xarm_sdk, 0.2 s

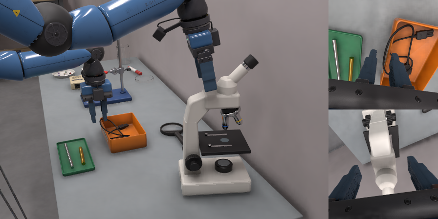R 656 56 1103, 20 0 -98, 2 100 0, 88. L 355 349 882, 0 0 -100, 97 25 -1, 26. Base. Camera 488 -797 1411, 7 91 -41, 100 -9 -3
right.set_servo_cartesian([656.4, 55.5, 1102.7, 180.0, 11.6, 178.9])
right.set_gripper_position(795)
left.set_servo_cartesian([354.7, 348.9, 882.5, -179.7, 0.1, 104.8])
left.set_gripper_position(239)
base.move(0.0, 0.0, 0.0)

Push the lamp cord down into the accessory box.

right.set_servo_cartesian([656.3, 55.6, 1102.9, 180.0, 11.5, 178.9])
left.set_servo_cartesian([354.8, 348.9, 867.1, -179.9, -0.1, 104.7])
